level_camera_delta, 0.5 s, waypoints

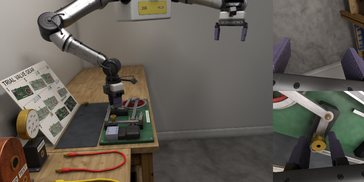R -121 378 993, 0 100 0, 55 0 -84, 36. L 389 106 982, -11 99 -11, -84 -3 54, 94. Base. Camera 450, -2 31 95, 100 6 0

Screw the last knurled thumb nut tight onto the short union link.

R498483502500496500501 L500500500 B500500500
